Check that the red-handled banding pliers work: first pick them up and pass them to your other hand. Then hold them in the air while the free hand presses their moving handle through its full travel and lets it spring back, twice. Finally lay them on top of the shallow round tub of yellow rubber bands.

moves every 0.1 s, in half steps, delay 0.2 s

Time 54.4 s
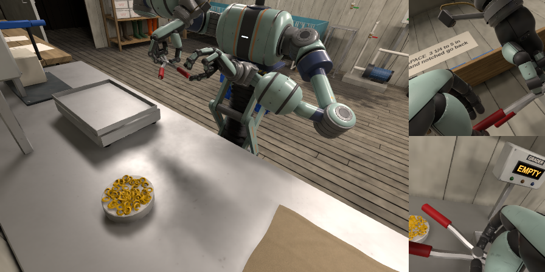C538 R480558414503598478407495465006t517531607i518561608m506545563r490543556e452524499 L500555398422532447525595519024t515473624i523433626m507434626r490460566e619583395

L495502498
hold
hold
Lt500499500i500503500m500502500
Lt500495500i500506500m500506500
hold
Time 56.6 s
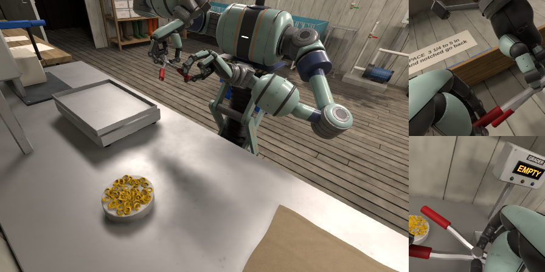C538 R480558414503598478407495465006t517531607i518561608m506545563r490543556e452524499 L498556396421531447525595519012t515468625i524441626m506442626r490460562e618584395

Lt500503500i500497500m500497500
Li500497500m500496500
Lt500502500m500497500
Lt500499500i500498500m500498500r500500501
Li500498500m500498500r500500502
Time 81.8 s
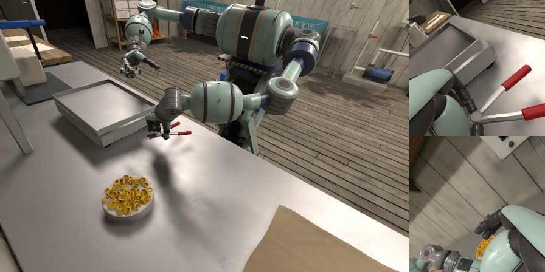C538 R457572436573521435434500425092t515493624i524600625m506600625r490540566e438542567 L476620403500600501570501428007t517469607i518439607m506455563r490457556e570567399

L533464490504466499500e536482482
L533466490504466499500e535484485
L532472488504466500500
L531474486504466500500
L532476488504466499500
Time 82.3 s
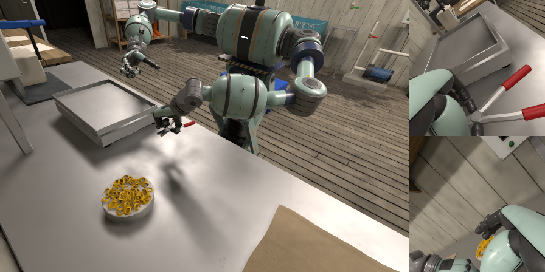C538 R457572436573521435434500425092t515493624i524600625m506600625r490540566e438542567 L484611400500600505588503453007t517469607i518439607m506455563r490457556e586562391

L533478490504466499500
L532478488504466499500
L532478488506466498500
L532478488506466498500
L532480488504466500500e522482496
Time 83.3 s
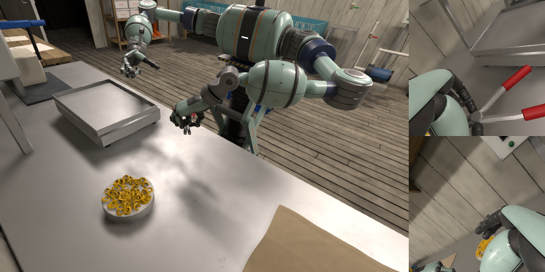C538 R457572436573521435434500425092t515493624i524600625m506600625r490540566e438542567 L499600392496599511599503515007t517469607i518439607m506455563r490457556e609552386

R528516483 L531480491504468499500
R533518481 L525484493504474499500
R534516483500498500500 L518488496503482501500
R532514484 L514490497502486499500
R532512484 L512490498502488499500
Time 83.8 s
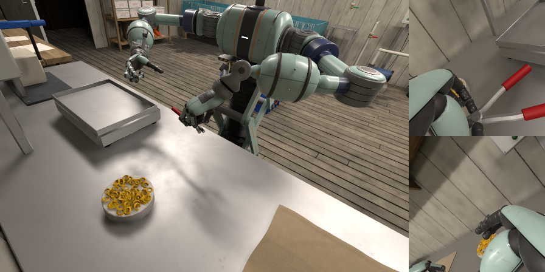C538 R461575433574521436434500425092t515493624i524600625m506600625r490540566e438549565 L506596389493599512591501541007t517469607i518439607m506455563r490457556e616550387

R531514486 L512490498500488500500
R540522481 L518486496502482499500
R550530468 L527482492504472500500
R557536459499502498500 L533480490504468500500
R559536457 L533480490504466499500
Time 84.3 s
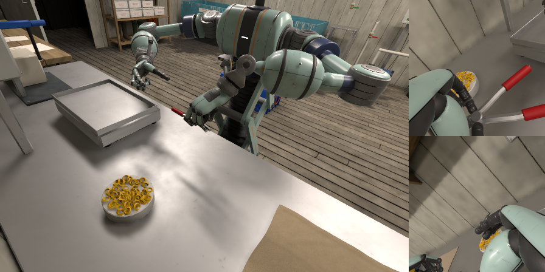C538 R467579428574522437435500424092t515493624i524600625m506600625r490540566e439566561 L509594387492599513585500552007t517469607i518439607m506455563r490457556e619549387

R559538459 L528480489504470499500
R558536461498502501500 L519484493502478499500
R551530466 L512490498500488500500
R540524474 Le486498497
R525514486 Lt501490494i502510495
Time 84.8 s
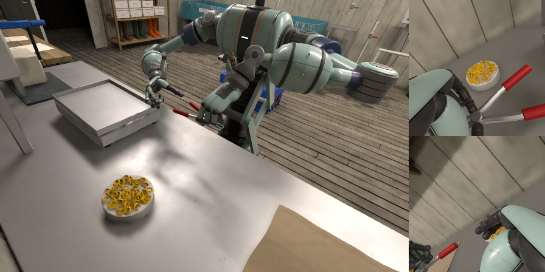C538 R483590416574521435434500425092t515493624i524600625m506600625r490540566e447590548 L516589384489599513567498574007t517469607i518439607m506455563r490457556e623547387

hold
hold
hold
R503498503
hold
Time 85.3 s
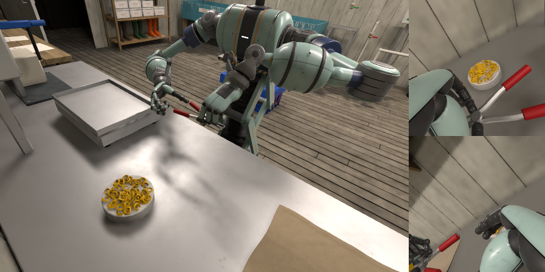C538 R487592413573521435434499425092t515493624i524600625m506600625r490540566e451596543 L516589384489599513567498575007t517468606i518439607m506455563r490457556e623546387

L501498504
L502498506
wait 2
R509494495495500493500m500501500
R514488486489500487500t500498500i500502500m500502500
R519484478483498483500
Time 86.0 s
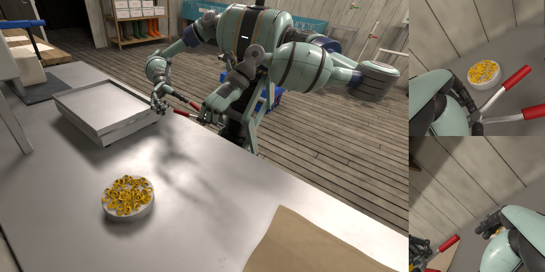C538 R486592413573521435434499425092t515493624i524600625m506600625r490540566e451596543 L516589384489599513567498575007t517468606i518439607m506455563r490457556e623546387

R521482471480498480500
R527486471485500484500
R533490473492500490500
R533496475497500497500e527522453
R532498477
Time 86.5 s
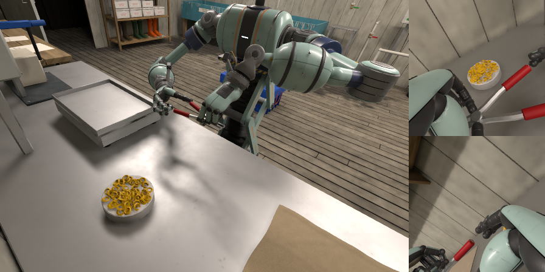C538 R491588406576502434434499424096t515491624i524602625m506602625r490540566e458604537 L516589384489599513567498575007t517468606i518439607m506455563r490457556e623546387

R528498483
R521496488
R513498495
hold
hold
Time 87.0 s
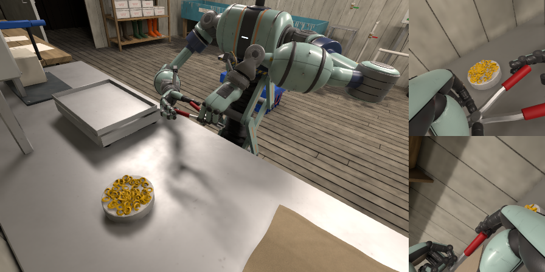C538 R497588400576500434434499424096t515491624i524602625m506602625r490540566e465610529 L516589384489599513567498575007t517468606i518439607m506455563r490457556e623546387

Rt500501500m500498500
Rm500495500
hold
Rm500495500
Rt500507502i500497501m500498500
Rt500517503i500492502m500494500r500500498
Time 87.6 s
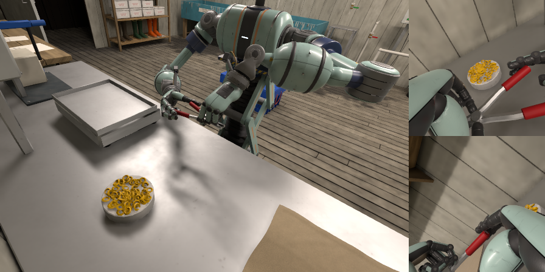C538 R498588400576500434434499425094t515491624i524602625m506598625r490540566e466611529 L516589384489599513567498575007t517468606i518439607m506455563r490457556e623546387

Rt501527503i499487503m500490500r500500497
Rt501527501i499486502m500488499
Rt501521500m500486499r500500497
Ri499492500m500485499r500500497
Rt500510498i499495499m501485498
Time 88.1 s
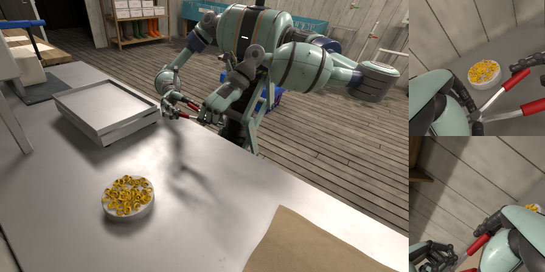C538 R498588400576500434434499424073t515505627i524594627m506594625r490540564e465611529 L516589384489599513567498575006t518468606i518438608m506455563r490457556e623546387

Rt500507499r500500497
Rt499504499i500500499m501495500
Rt499500499i500503499m501498500r500501497
R503498503t498497499i500505499m501500501r500501497
Rt499499499m501495499r500501498
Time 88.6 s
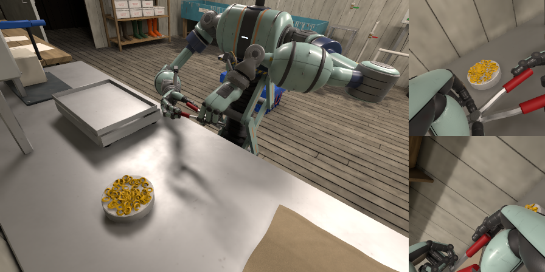C538 R498588400575500434434499425058t515513626i523585627m505586625r490540559e466611529 L516589384489599513567498575006t518468606i518438608m506455563r490457556e623546387

R501498504t499507500i499498500m501490499r500501499
R502498506t500515499i499493500m501487498
R502498506t501521499i498491500m501486498r500501499
Rm501487498
Rt501519497i499489499m501486498
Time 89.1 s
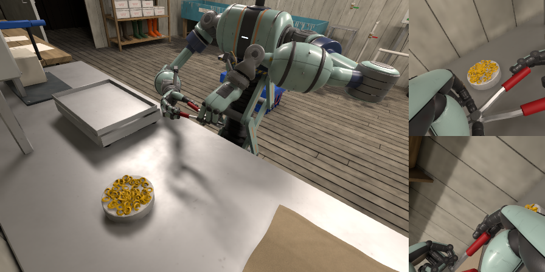C538 R498588400575500434434499425063t514509625i524588626m505588625r490542557e466611529 L516589384489599513567498574006t518468606i518438608m506455563r490457556e623546387

Rt500511498i499493499m501490499r500501500
Rt500506499i500496499m501494500
Rt499501499i499500499m501497500
Rt500501500i499501500m501498500
Rt500501500i499501500m501498500r500499501
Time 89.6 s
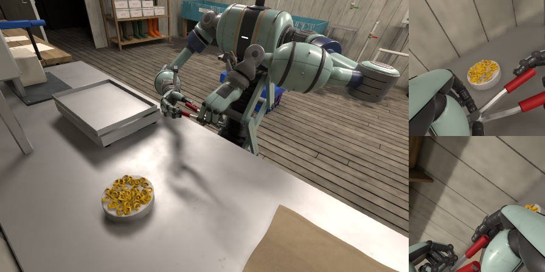C538 R498588400575500434434499425050t515516624i524581626m506581625r490543556e465611529 L516589384489599513567498575006t518468606i518438608m506455563r490457556e623546387

Rt500502500i499500500r500498503 Lt499491496i502511494
Rt501503500i499500500r500498504
Rt501503500m500496499r500499504
Rt501502500i500498500r500499503
Rm500499500
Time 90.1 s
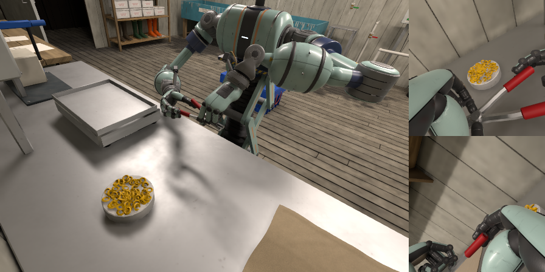C538 R497588400575500434434499425057t514511624i524585625m507582626r490542558e465611529 L516589384489599513567498574006t516468606i518438608m506455563r490457556e623546387

R504496505t501502500i500497500m500499500r500500502
Rt501508499i500495500m500496499r500500501
Rt502516498i499491499m500492498r500501499
R503498503t502516498i499491500m500492499r500500497
Rt500497501i500499500m500502501r500499504
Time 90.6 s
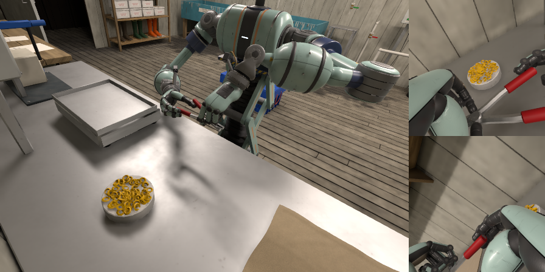C538 R497588400575500434434499425051t515515624i524583625m506579625r490541562e465610530 L516589384489599513567498574006t516468606i518438608m506455563r490457556e623546387

Ri501499501m500503502r500499505
Rt499493501i501500500m500502501 Lt504491495
R504498505t500504500i500497500m500497500
Rt501513498i499494499m500493498r500500498
R503498503t501518497i499492499m500491498r500500497
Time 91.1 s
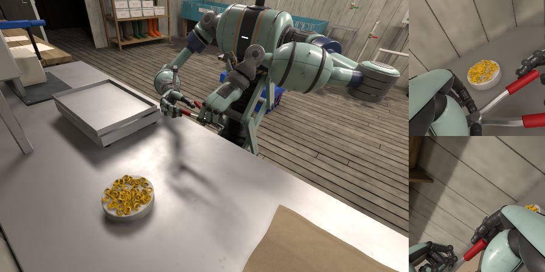C538 R497588400575500434434499425043t515519624i524577626m506577626r490540565e465610530 L516589384488599513567498574006t515468606i518439607m506455563r490457556e623546387

Rt499496500i500498500m500498500r500500499
Rr500500502
Rt499488502m500502501
hold
hold
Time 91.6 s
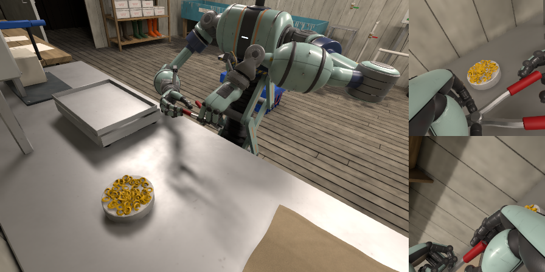C538 R497588400575500434434499425033t515525624i524573625m506573625r490540564e465610530 L516589384489599513567498574006t515468606i518439607m506455563r490457556e623546387

hold
hold
R504496505
hold
Ri500499500
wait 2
R503498501i500498500
R499498496
R493498494 Lt505490495
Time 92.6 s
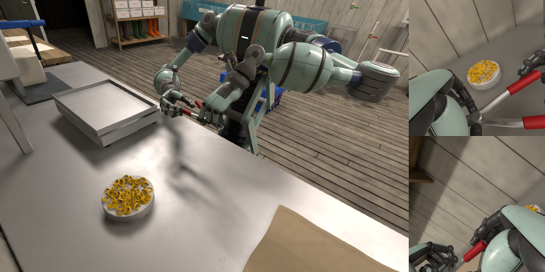C538 R497587400575500434434499425039t515520624i524574626m506574626r490540566e465610530 L516589384489599513567498574006t515468606i518439607m506455563r490457556e623546387

R488498496m500499499
R479500506
R473498519t500499500i500501500m501500500
R471496530501500502500t500495500i500505500m501504500
R474494533504500505500t500492500i500510500m501509500
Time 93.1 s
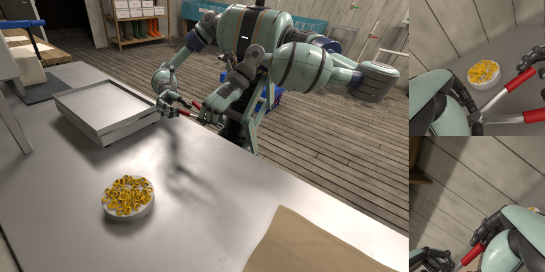C538 R493588399576500434434499424038t515520624i524573626m506573625r490540566e462607530 L516589384489599513567498574006t517468607i518439607m506455563r490457556e623546387

R485492527511500513500t500489500i500512500m500512500
R496488518518500521500t500489500i500511500m499512500
R503486514523500528500t500488500i500510500m499511500
R505484513524500530500t500488500i500510500m499510500
R507484514526500529500t500488500i500511500m500510500
